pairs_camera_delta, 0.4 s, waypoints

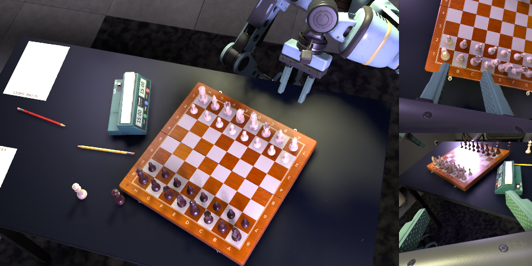R -145 -518 1397, 31 95 -10, -95 30 -8, 110. L 232 -101 1220, -23 81 55, -83 -46 33, 46. Base. Camera 1232, -8 -47 -88

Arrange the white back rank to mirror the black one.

done
